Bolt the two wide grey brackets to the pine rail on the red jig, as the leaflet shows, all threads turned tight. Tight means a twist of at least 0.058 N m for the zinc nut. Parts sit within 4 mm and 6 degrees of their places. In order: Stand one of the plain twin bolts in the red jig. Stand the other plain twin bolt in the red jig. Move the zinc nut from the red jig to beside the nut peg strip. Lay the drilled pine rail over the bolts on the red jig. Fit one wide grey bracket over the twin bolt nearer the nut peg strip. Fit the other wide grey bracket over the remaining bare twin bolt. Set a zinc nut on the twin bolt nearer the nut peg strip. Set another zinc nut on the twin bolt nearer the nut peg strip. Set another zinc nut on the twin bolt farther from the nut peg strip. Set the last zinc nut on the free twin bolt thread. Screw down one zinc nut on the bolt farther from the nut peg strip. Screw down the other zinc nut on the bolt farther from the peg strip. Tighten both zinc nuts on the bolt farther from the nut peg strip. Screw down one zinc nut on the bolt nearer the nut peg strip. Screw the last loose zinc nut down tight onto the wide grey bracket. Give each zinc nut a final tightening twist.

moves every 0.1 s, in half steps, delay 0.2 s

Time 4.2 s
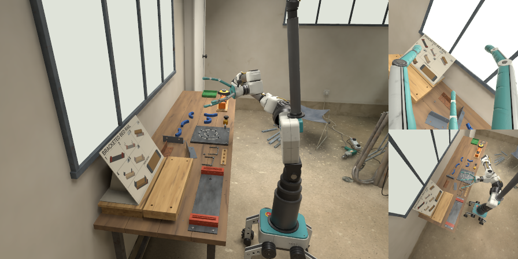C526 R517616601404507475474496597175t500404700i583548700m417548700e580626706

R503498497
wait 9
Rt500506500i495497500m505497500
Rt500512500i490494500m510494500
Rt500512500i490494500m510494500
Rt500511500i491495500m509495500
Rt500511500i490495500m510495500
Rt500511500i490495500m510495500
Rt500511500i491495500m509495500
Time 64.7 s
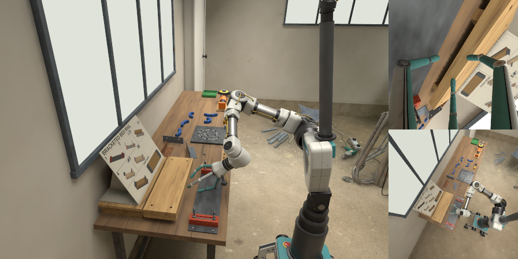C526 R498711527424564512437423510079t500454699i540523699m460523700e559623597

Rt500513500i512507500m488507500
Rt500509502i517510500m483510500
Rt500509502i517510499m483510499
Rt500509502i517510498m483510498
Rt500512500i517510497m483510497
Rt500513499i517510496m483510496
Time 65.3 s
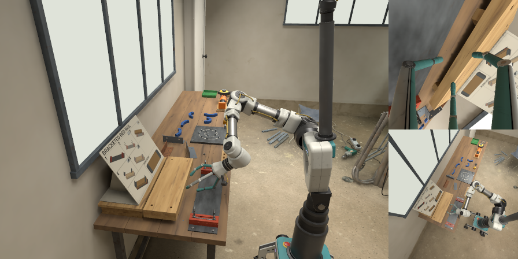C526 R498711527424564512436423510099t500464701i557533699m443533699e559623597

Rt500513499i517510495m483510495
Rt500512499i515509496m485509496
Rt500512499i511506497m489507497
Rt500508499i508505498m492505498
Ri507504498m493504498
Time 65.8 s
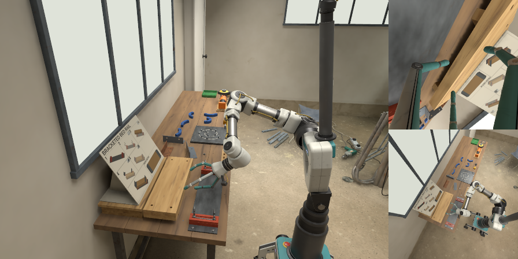C526 R498711527424564512436423510125t500485700i584548693m417548694e559623597

Ri506504499m493504499
Ri506503499m494504498
Ri506503499m494504498
R501500497i506504498m493504498
R496510500i506504497m494503498
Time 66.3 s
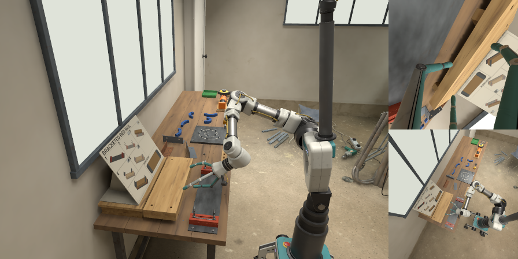C526 R498711527424564512436423510137t500491700i593554691m406554691e559623597

R486522502499500498500i507504497m494503498
R474536504i506503497m493504497
R464540506i505503498
R451532507501500502500i505503498m494504497
R441520509502500506500i505503498m493504496
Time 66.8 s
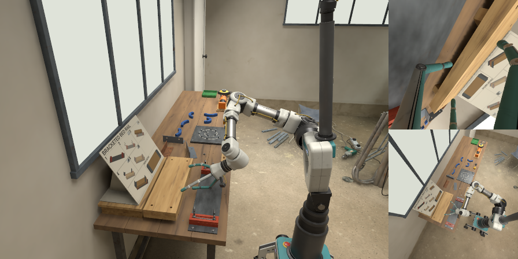C526 R496714528425565512436424511153t500491700i604560687m396560688e558625597

R433508510502500510500i505503497m494503496
R430504509503500512500i506503496m496502497
R430500509503500514500
R431498511502500516500
R437496511502500516500
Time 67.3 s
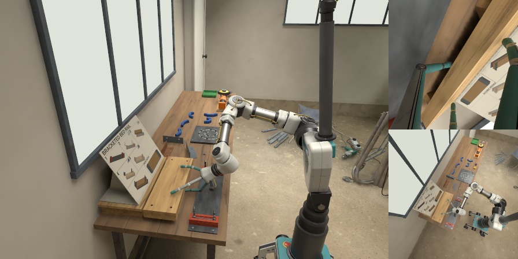C526 R481719530422561513440421510167t500491700i613565683m386566682e557631596

R445496509502500514500
R457496505503500512500
R467496503502500510500
R481496501
hold
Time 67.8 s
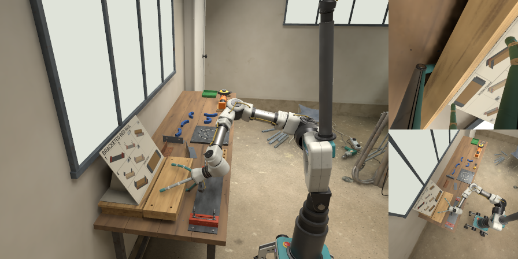C526 R468718533416552514448415509168t500491700i614566681m386566682e555634594

R499496498
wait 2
Rt500501500
Ri493496505m506497504
Ri484491511m516491511
Rt500501499i484491511m516491511
Ri483491510m516490510
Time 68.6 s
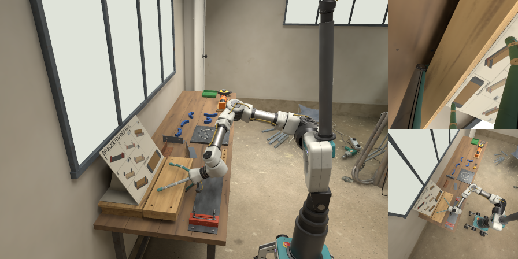C526 R466718533415551514450414508163t500491700i611564684m389564684e555634594

Ri485492508m515491508
hold
Rt500499501i489493505m511494505
Ri488490505m513491505
Rt500500501i488488505m514488506
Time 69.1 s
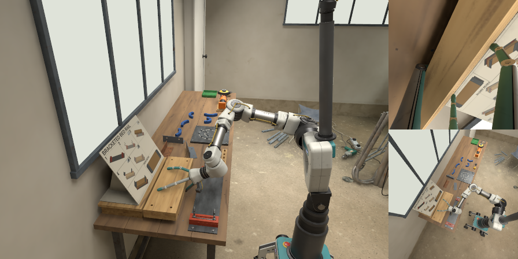C526 R466718533415550514450414508132t500492699i590553697m410553696e555634594

Ri488486505m513486506
Rt500503500i490485505m510485505
Rt500506499i493485505m507485505
hold
hold
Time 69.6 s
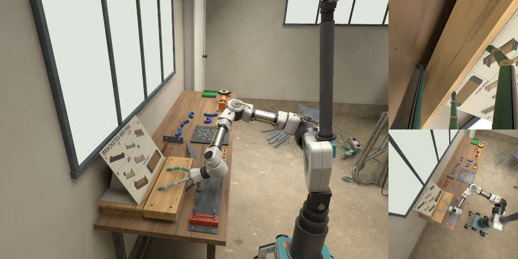C526 R466717533414549515452413508123t500489701i583549699m417550699e555634593

R502500499
R502494499
R500486500
R499480498t500505498i505502498m494501497
R501474497t500508496i507504496m491503495
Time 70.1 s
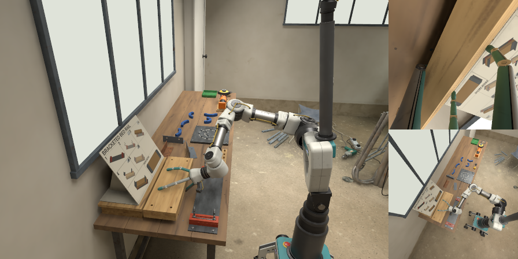C526 R466717533414548515452412508123t500488701i583548700m417549700e555634593

R501472497t500511495i509506494m492504495
Rt500514494i504504497m496503497
R504480498t500519493i498500501m502500501
Rt500519494i496498503m504499503
hold
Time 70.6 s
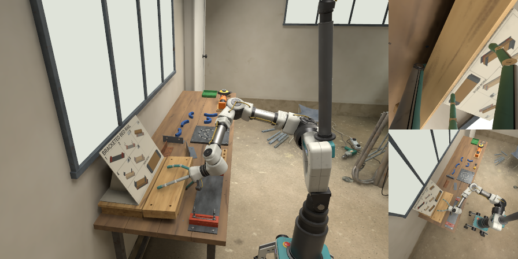C526 R465714533415550514450414508137t500484701i591553695m410551696e556632594

Rt500519493i498498501
R504496498
hold
hold
Rt500517494
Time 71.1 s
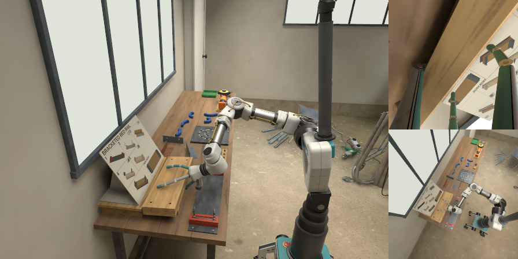C526 R465714533415550514450414508128t500487700i586550698m414550699e556632594

hold
Rt500517495
R506482498t500516495
R506468498t500516495
R509454496t500517494
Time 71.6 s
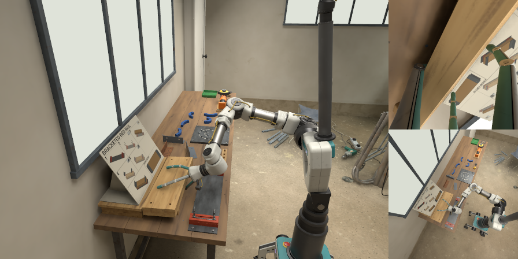C526 R465714533415550514450414508128t500487700i586549698m414550699e556631594

R511444495t500519493
R519438494500500500500
R526434494
R537432491
R552430489i500499501
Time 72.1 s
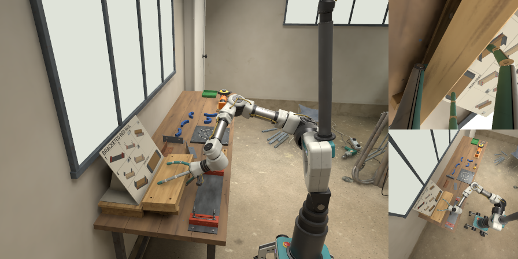C526 R467705533415550514450414508129t500486701i586550698m414550699e558625596

R561444486501500502500
R568456487
R576464486i499500500
R578476485
R580482484
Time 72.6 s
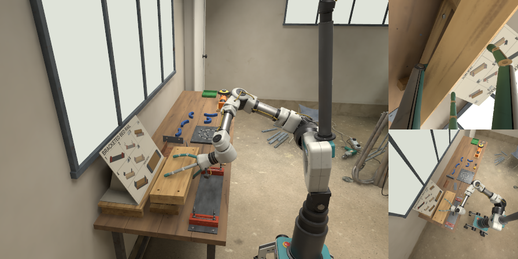C526 R478695531414549514451413508128t500487700i587550699m414550699e561618598

R582488484501500502500t500518494
R580494484
R582490484i501499500
R580494484t500518493i501498500
R572500486t500519493
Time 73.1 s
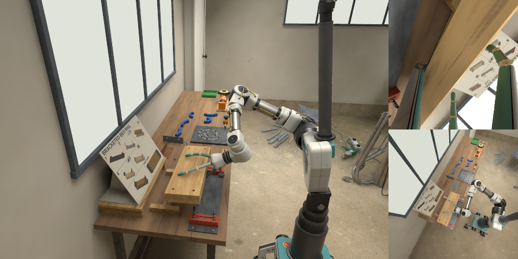C526 R493692528413548514453412508128t500488700i586551698m414550699e562615596

R568502487502500499500i500499500
R560502488i499500500
R552506489
R543510489500500500500
R534512493t500518493
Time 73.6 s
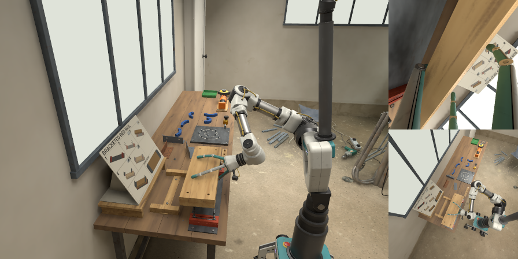C526 R508694526413548514453412508127t500489700i587549698m414550699e561614592

R524510495
R517506495
hold
hold
R504492498
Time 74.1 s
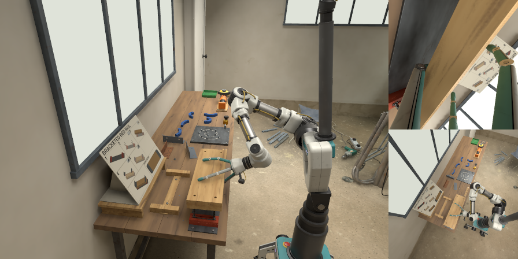C526 R514698525413547514453412508127t500489700i586550698m414550699e559616588

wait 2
R504494498
R504500498502500499500
R502504499
R501506497504502498500i500499501
R501504497
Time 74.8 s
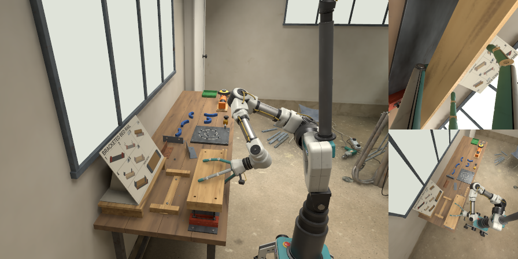C526 R514699525413547514453412507127t500489700i586550698m414550699e559617587

R503494497500500500500
Ri500499500
hold
R506490498i500500499
hold
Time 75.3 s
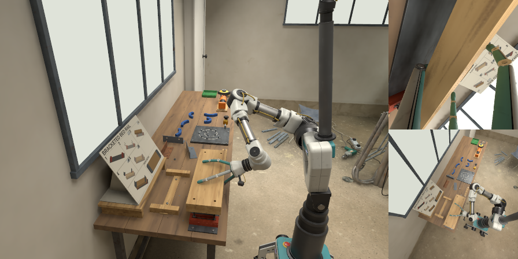C526 R514700525413547515453412507127t500489700i586549699m414550699e559617587

Ri500501500
R505488496501500497500
R505482496
R503478497i500499500
Ri500499500
Ri500498500
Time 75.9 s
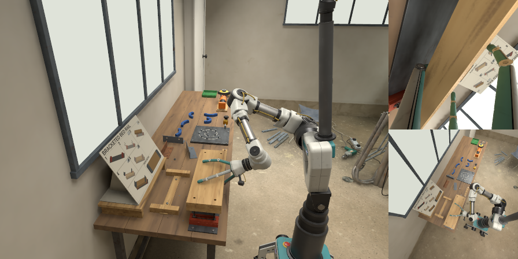C526 R514699525413548515453412507127t500489700i586551698m414550699e559616587

R506490498i499498500
Ri500499500
hold
R501498497i500501500
R501498497500500500500
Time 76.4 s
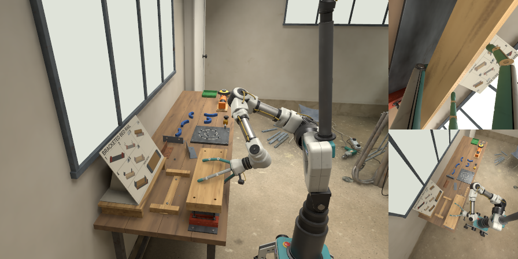C526 R514698525413548515453412507126t500489700i586549698m414550699e559616587

hold
hold
hold
R507476497500500500500
R508462499
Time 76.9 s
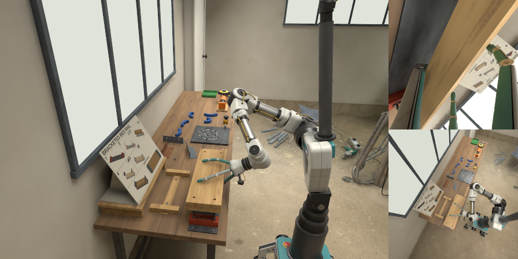C526 R514699525413548515453412507127t500489700i586550698m414550699e559616587

R508460499
hold
R503488497500500500500
hold
Rt500517494
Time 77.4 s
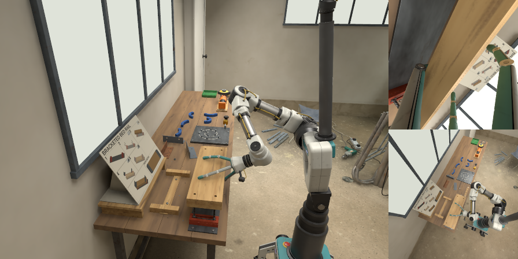C526 R514694525413547515453412507127t500489700i586550698m414550699e560613589

hold
R506492498
R506496498
R506500498
R505504496
R505506496
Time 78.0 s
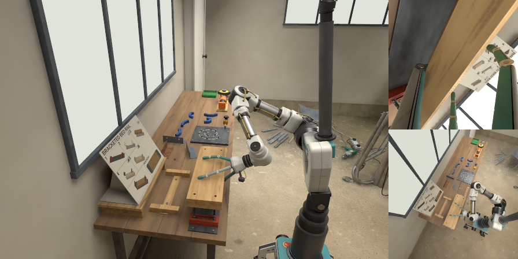C526 R514695525413547515453412507127t500489700i586550698m414550699e560614588

R505506496
R506506498
R504506498499502498500t500518493
R504506498
R503506497
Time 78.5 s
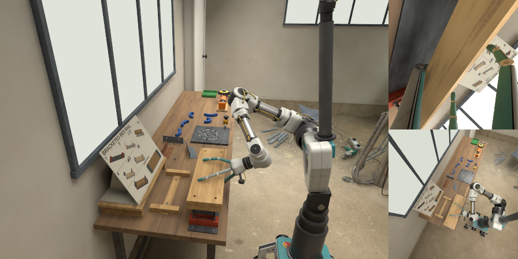C526 R514698525413547515453412507127t500489700i586550698m414550699e559616587

R505504496
R505502496
R506502498
R506502498
R506502498
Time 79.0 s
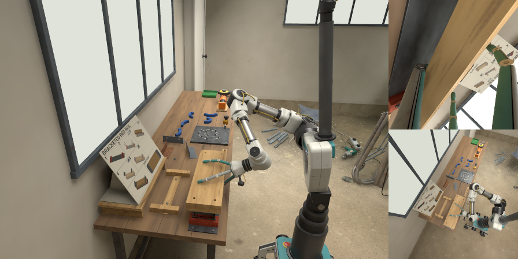C526 R514700525413548515453412508127t500489700i586550698m414550699e558618586

R505502496
R503504497
R504506498
R504506498
R506506498
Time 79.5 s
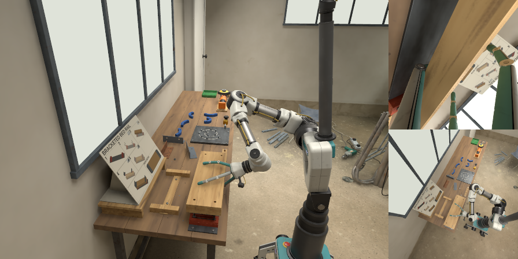C526 R514703525413548515453412508127t500489700i586550698m414550699e558619585

R506506498t500517494
R505506496
R503506497
R503506497
R506506498t500518493
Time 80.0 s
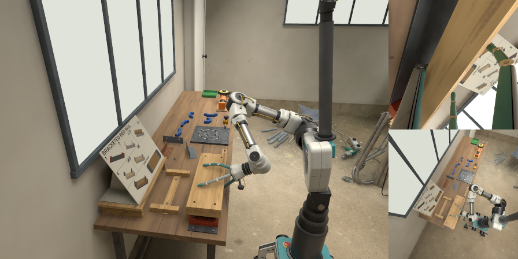C526 R514706525413548515453412508127t500489700i586550698m414550699e557621584

R506506498
R504496498500500500500
hold
hold
hold
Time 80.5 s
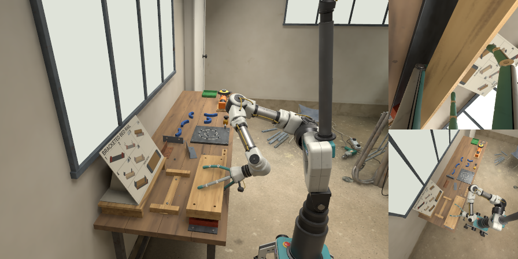C526 R514709525413548515453412508127t500489700i586550698m414550699e556623584

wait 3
R506496498
R506500498
R506504498
R505504496
R505504496
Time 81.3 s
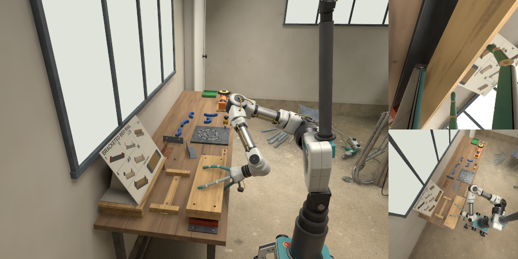C526 R514709525413547515453412508127t500489700i586550698m414550699e556623584

R506504498
R504504498
R504504498
R504504498
R506504498
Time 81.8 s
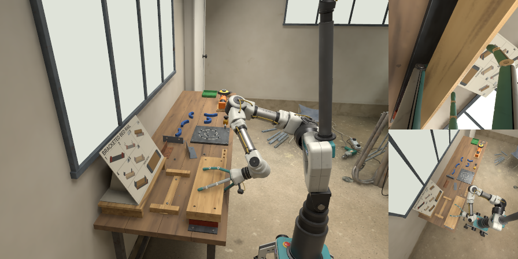C526 R514712525413547515453412508127t500489700i586550698m414550699e555625583

R506504498
R506506498
R503506497
R504506498
R504504498
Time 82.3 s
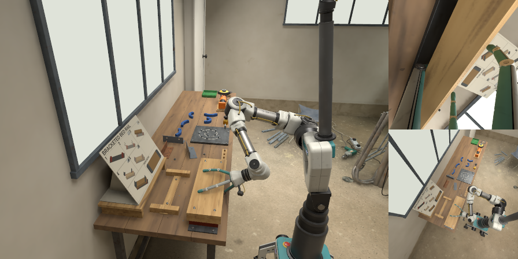C526 R514715525413547515453412508127t500489700i586550698m414550699e555627582

R506504498t500517494
R506504498i500498501m501498500
Rt500513496i500495502m500496500
Rt500511496i500492502m499494499
Rt500508498i499488503m500490501
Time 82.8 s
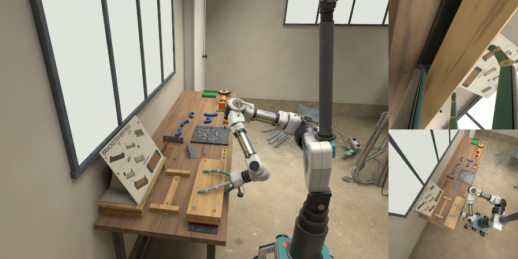C526 R514716525413547515453412508126t500494699i587553698m414553698e554629581

Rt500505498i498485503m500487502
hold
hold
Rt500499500i510506495m491505496
Ri517510491m483510491
Rt500499499i516511490m484511490
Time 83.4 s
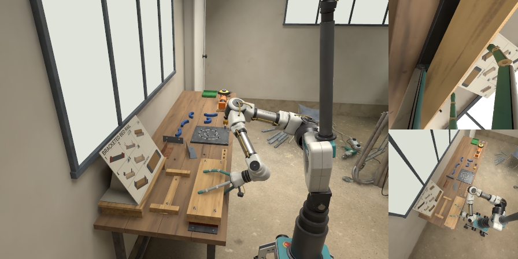C526 R514716525413547515454412508126t500492700i587550699m412550697e554628582

R501500497i516510489m484511489
Ri512507491m489507492
Rt500501500i507503495m494503496
Rt500501501i502500499m499500500
Ri499499501
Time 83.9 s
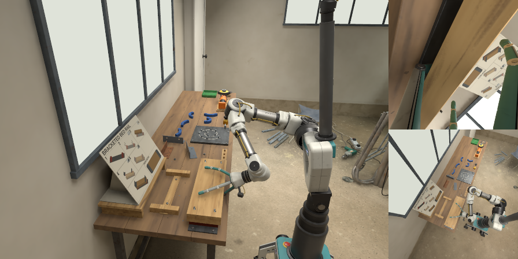C526 R515717525413548515453412508162t500491699i609564685m390564684e554629582

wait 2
R499500498498498496500
R502502499497498493500
R516500498498498490500
R538498493498500490500
R562498488500500489500
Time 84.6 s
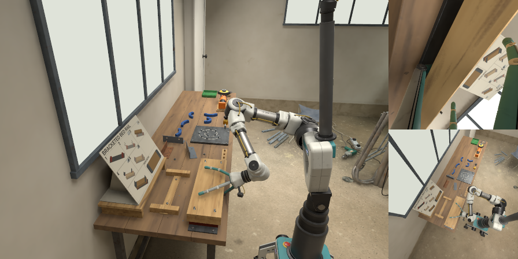C526 R514717525414550514451413508163t500492700i611564684m389564684e554628583

R577498483499500487500
R586496484499500487500e497498477
R588492483497500488500e501476465
R583480485497500488500e506466467
R572464486497500488500e516442470
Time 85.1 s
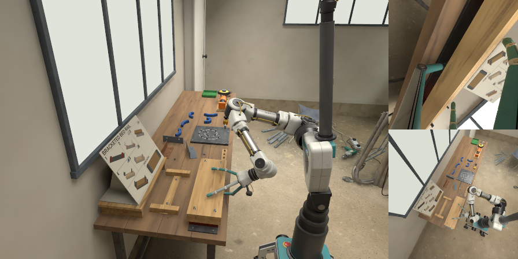C526 R529718522419558513443418509163t500492700i611564684m389564684e554627579

R556442490500500489500e524426486
R542426491
R534420493500500496500
R524428495
R514450497
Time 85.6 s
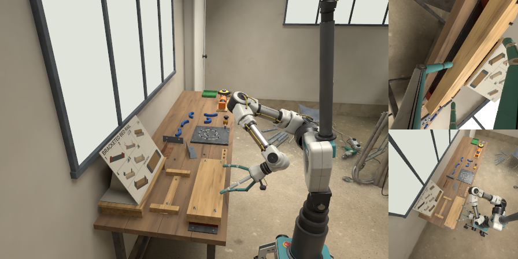C526 R543708520424563512437423510163t500492700i611564684m389564684e559613575

hold
hold
hold
R499470503497504499500t500478500i470483516m530483516
R496440510491508499500t500476500i465480516m535480516
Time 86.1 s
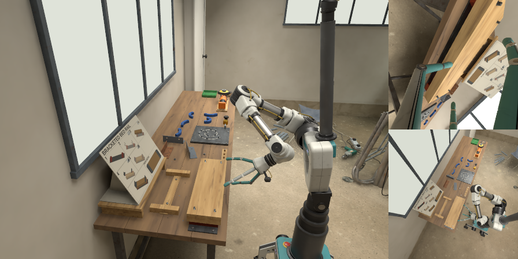C526 R545700520424564512437423510163t500492700i611564684m389564684e560610577

R490414528477518501500i467481512m533481512
R483410548465528504500m516491503
R475418566452540505500i490494500m510494500
R471432577446546505500i490494500m510494500
R469446582440552505500i490494500m510494500
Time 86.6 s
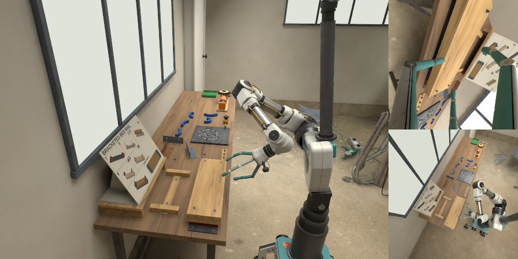C526 R543686526425566511439426529120t500468700i573542700m428542700e567605596

R468456586437554504500i490494500m510494500e564536645
R467464589437556504500i490494500m510494500
R467472589437558504500i490494500m510494500
R466478590436558502500i490494500m510494500
R466482590436560502500i490494500m510494500
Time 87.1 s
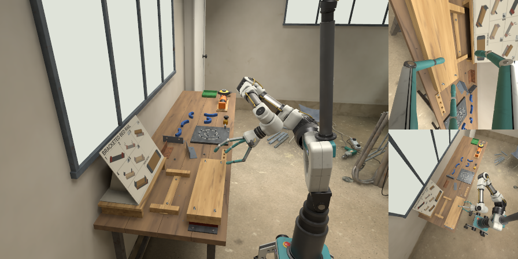C526 R536676544428569509463451579096t500468700i557533700m444533700e580612627

R466484592436560502500i490494500m510494500
R466486592436560502500i490494500m510494500
R467490589439560504500i490494500m510494500
R468492585441558503500i489494500m510494500e580552564
R473496572451550501500i489494500m510494500e568540550
